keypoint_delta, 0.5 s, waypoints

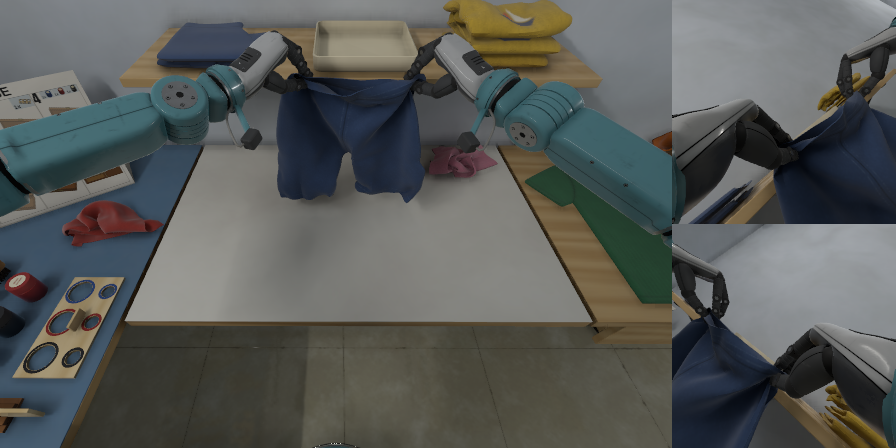R 135 244 544, -48 56 68, -32 -83 46, 0, tips 15 34 123, 22 47 125, 5 46 124. L -56 243 545, 52 56 64, -36 83 -43, 0, tips 15 -36 125, 21 -50 125, 5 -48 126. Base. Head 0 50. Camera 606, 0 76 65, 100 0 0

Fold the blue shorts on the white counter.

R500500499t502521492i496484492m500495497 L500500500499499500499499500t503475489i498518492m500509495 B500500500 E500499
